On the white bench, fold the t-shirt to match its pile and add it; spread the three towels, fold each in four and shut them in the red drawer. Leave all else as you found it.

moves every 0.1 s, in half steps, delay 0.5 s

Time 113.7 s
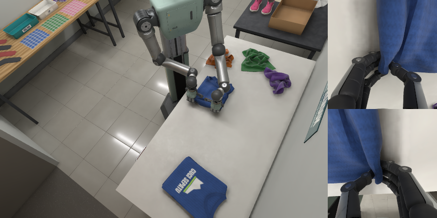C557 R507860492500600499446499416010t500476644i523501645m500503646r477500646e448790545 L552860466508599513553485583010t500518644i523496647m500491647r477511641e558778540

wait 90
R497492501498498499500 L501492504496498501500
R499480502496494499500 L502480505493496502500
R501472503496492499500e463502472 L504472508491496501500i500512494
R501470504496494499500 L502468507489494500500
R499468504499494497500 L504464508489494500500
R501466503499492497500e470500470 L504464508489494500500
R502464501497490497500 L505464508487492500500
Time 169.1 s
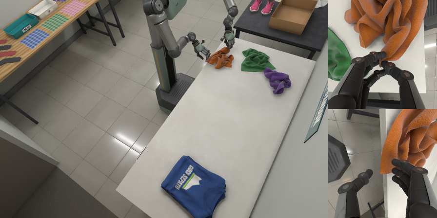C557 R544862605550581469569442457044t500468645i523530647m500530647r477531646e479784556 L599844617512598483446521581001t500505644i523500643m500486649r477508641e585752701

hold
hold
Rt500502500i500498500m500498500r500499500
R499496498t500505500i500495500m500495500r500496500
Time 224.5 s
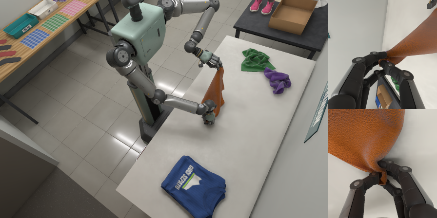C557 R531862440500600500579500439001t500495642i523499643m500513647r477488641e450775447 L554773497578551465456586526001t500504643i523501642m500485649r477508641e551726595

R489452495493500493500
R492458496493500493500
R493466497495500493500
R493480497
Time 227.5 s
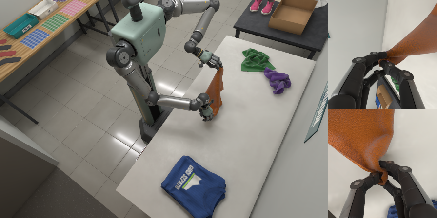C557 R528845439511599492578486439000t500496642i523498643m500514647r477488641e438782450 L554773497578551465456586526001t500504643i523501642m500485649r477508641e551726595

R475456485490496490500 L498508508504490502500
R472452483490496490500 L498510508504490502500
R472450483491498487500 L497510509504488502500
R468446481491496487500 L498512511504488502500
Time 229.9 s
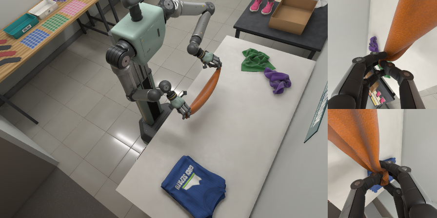C557 R493789417548575455560434455000t500497641i523498643m500514647r477488641e402791468 L556787512573567488437574523001t500504643i523501642m500485649r477508641e544737602

hold
hold
L497500502
hold
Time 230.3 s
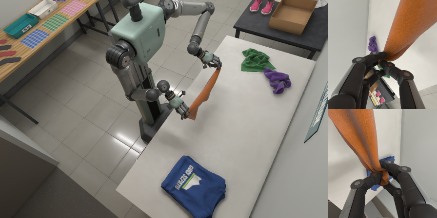C557 R492788416548574454560433455000t500497641i523498643m500514647r477488641e402791469 L556788512573567488437574523001t500504643i523501642m500485649r477508641e544737602

hold
L497498499
hold
hold
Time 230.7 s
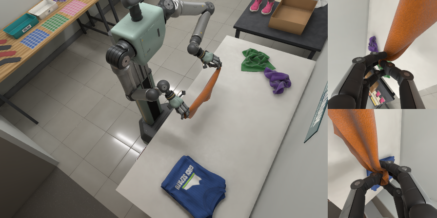C557 R492788416548574454560433455000t500497641i523498643m500514647r477488641e402791469 L556788512573567488437574523001t500504643i523501642m500485649r477508641e544737602

hold
R497502499e500504493 L497502499
R497514499e500516493 L497514499e500514500
R497530499e500530493 L498530501e500528500
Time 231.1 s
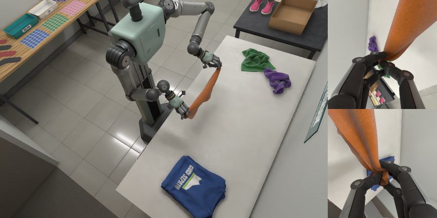C557 R492788416548574454560433455000t500497641i523498643m500514647r477488641e402791469 L556788512573567488437574523001t500504643i523501642m500485649r477508641e544737602

R498544501e492538481 L498544501e500538500
R498548501e490540478 L497548502500500500500e500542500
R497544499e495540486 L496544501e500542500
R497536499e503540501 L497534499e500540500
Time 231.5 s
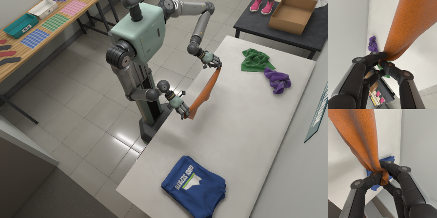C557 R492789416548574454560433455000t500497641i523498643m500514647r477488641e402792468 L556790512573567488437574523001t500504643i523501642m500485649r477508641e544738602

R496538501e503540501 L497536499e500542500
R497538502e503540501 L497536499e500540500
R498536501e507540503 L497536502e500540500
R497524499e521542527 L498524501e499538503
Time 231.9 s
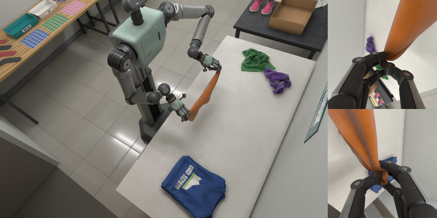C557 R492799416548574454560433455000t500497641i523498643m500514647r477488641e399800464 L556800512573567488437574523001t500504643i523501642m500485649r477508641e544746602

R497510499e520526525 Le498524501
Re508508509
L496498501
hold
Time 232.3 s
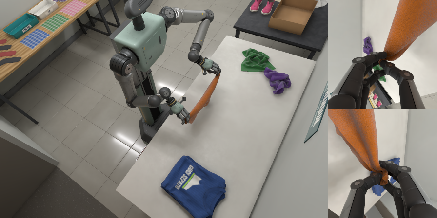C557 R492808416548574454560433455000t500497641i523498643m500514647r477488641e400809465 L556808512573567488437574523001t500504643i523501642m500485649r477508641e544755602

hold
hold
hold
hold
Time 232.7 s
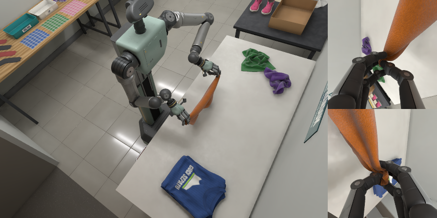C557 R492809416548574454560433455000t500497641i523498643m500514647r477488641e402812468 L556809513573567488436574523001t500504643i523501642m500485649r477508641e544758602

R497498499
hold
hold
hold
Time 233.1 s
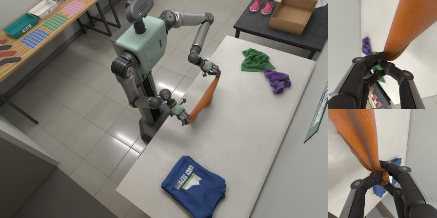C557 R492809416548574454560433455000t500497641i523498643m500514647r477488641e402812468 L556809512573567488437574523001t500504643i523501642m500485649r477508641e544758602

hold
hold
hold
hold
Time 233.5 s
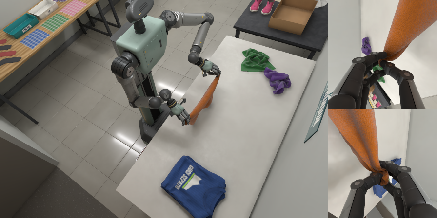C557 R492809416548574454560433455000t500497641i523498643m500514647r477488641e402812468 L556809512573567488437574523001t500504643i523501642m500485649r477508641e544758602

hold
hold
hold
hold
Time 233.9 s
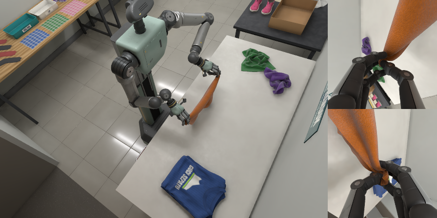C557 R492809416548574454560433455000t500497641i523498643m500514647r477488641e402812468 L556809512573567488437574523001t500504643i523501642m500485649r477508641e544758602

R508504494502498499500 L507504493499502498500
R520510486503496498500 L520510486498504497500
R527514479504494499500 L526514482498506497500
R530514480504494499500 L529516478498508497500
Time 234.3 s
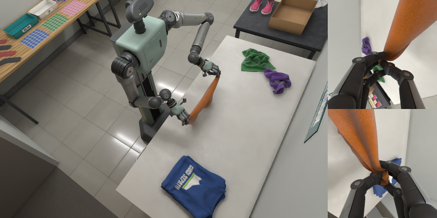C557 R492809416548574454560433455000t500497641i523498643m500514647r477488641e402812468 L556809512573567488437574523001t500504643i523501642m500485649r477508641e544758602

R531516479504494499500 L531516479497508495500
R533518477504492499500 L533518477497508492500
R535520476506492498500 L532520476498508494500
R538522474506492498500 L535524473497508495500
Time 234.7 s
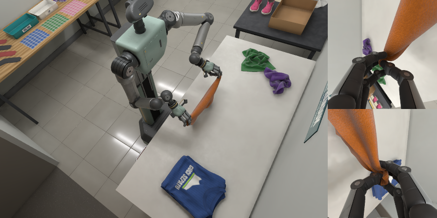C557 R497812413550575457561434455000t500497641i523498643m500514647r477488641e405812466 L561812509574565485439575524001t500504643i523501642m500485649r477508641e544758602

R540524473506492498500e506490435 L537528472497510495500
R541526472506490498500e504486427 L540528470495510493500
R542530469506492501500e507486432 L540532470497510495500
R545532470507496503500 L540534470496508498500
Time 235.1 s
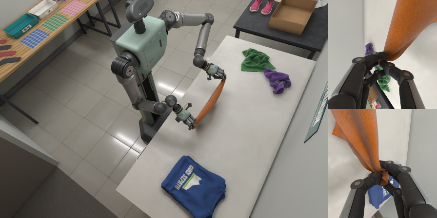C557 R505816408552577463563436456000t500497641i523498643m500514647r477488641e410812461 L569816504576562479443578526000t500504643i523501642m500485649r477508641e544759600

R547536470506498505500 L541538472496508501500
R546538471505500507500 L544540472497508502500
R546538471505500507500 L545542469497508502500
R547540470505500507500 L545542470497508502500
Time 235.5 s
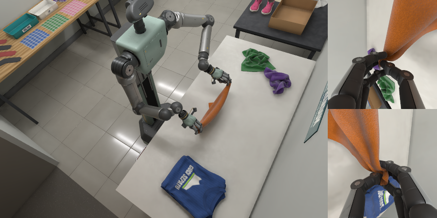C557 R513822402554578469565438457000t500497641i523498643m500514647r477488641e411809447 L577822498576559473448581528000t500503643i523501642m500485649r477508641e544761598

R546540471505500507500 L542542469497508502500
R546540471505500507500 L542540469497506502500e503514466
R542538473503500505500 L538536471501506504500e506510462
R541536475502500503500 L541532472503506508500
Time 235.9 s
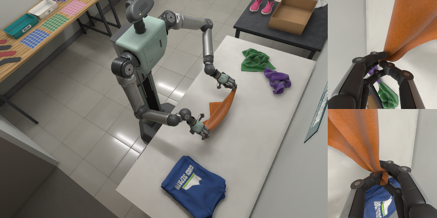C557 R525832395550583473569444455000t500497641i523498643m500514647r477488641e417805437 L588832490574559467449581529000t500503643i523501642m500485649r477508641e542768595

R537532477 L540530473505506511500
R537530477500500500500 L536530475508506512500
R536530478500502500500 L534526475508506512500
R534528482 L532524476508504512500
